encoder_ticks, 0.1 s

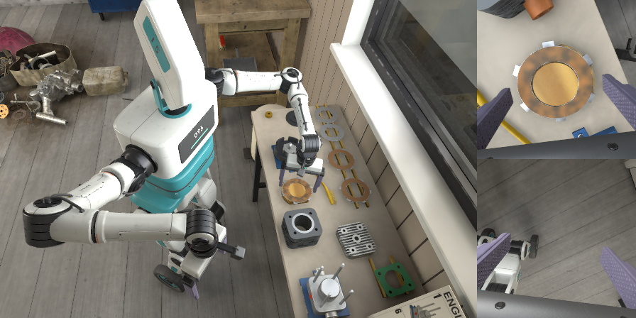R joints -15 128 26 110 -53 83 -148, 382 -335 305, 0 0 -100, 0 -100 0, 128. L joints 80 44 -90 100 82 -83 -18, 462 204 65, -1 -1 -100, -96 -28 1, 128. Torso joints 388. Base. Camera 593 -576 1188, -29 55 -79, 88 47 1
1874,3506,2342,3302,1440,2995,363,128,2956,2553,1019,3188,2982,1099,1846,128,388,0,0,2048

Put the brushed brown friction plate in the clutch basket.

1874,3506,2342,3302,1440,2995,363,128,2939,2547,1009,3179,2959,1114,1853,128,388,0,0,2048
